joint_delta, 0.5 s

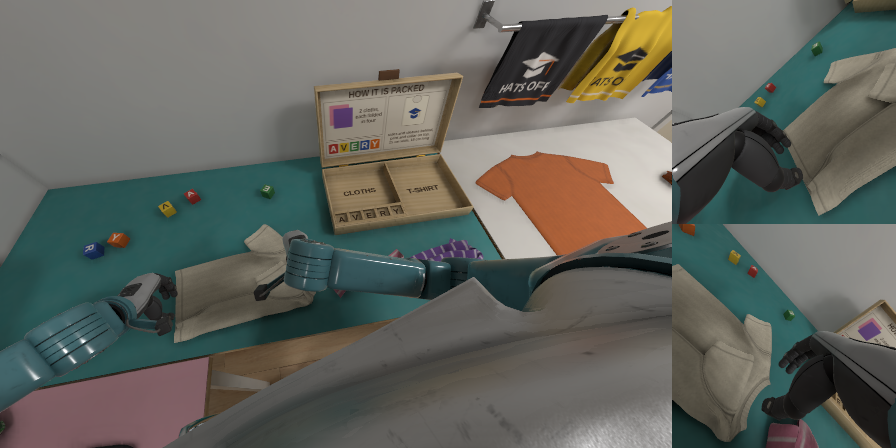R joints 22 18 -57 117 -10 -97 65, 379 -69 880, 0 0 -100, 99 -15 0, 52, tips 15 13 124, 21 80 125, 4 80 125. L joints 52 57 -85 119 18 -59 72, 419 221 870, -1 1 -100, -99 13 1, 35, tips 15 -22 124, 21 -72 125, 4 -72 125. Torso joints 381. Base. Head -26 56. Camera 109 -32 1425, 50 -25 -83, -44 -90 0

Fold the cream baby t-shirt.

R507521517513527510480489t500507500i500495500m500495500 L505467488493489480512496t500496501i500502500m500501500 B500500500 E501500
